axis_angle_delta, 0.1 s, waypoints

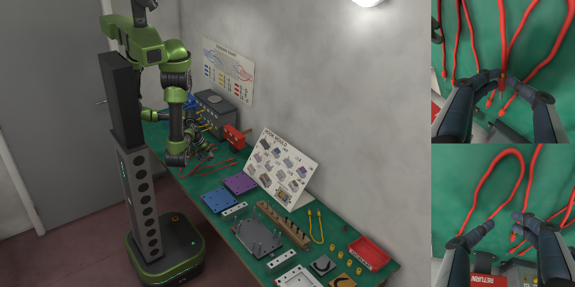R 305 -75 886, 18 12 -97, -56 83 0, 28, tips 0 -23 146, 12 22 147, -12 22 146. L 326 75 864, 17 -38 -91, -21 89 -41, 8, tips 0 12 143, 12 -12 146, -12 -14 146. Base. Camera -520 -1490 2150, 44 69 -57, 84 -54 -1

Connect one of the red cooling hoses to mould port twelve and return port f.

right position: 5.7 6.7 -0.5; rotation: -0.59 0.80 -0.10 7.0; gripper: 2.8; thumb: 0.0 0.0 -0.1; index: 0.0 0.1 0.0; middle: 0.0 0.1 0.0
left position: -3.3 4.7 0.5; rotation: -0.94 -0.26 0.21 13.2; gripper: 0.0; thumb: 0.0 -1.7 -0.9; index: 0.0 1.6 -0.7; middle: 0.0 1.5 -0.6
base: 0.0 0.1 0.0
